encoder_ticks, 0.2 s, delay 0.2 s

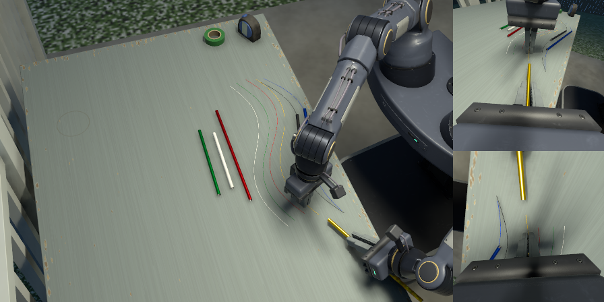R joints -36 77 -8 33 -9 81 109, 580 136 12, 0 0 -100, 96 28 0, 1. L joints 29 42 -2 79 42 73 53, 537 283 25, 22 -82 -52, -97 -26 0, 8. Torso joints 395. Camera 1057 714 1196, -25 -54 -80, -90 44 -2
1638,2926,1954,2421,1950,2974,3293,1,2377,2528,2022,2949,2530,2874,2651,8,395

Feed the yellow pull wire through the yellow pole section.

1633,2916,1954,2428,1952,2979,3295,5,2371,2525,2026,2972,2540,2848,2647,6,395
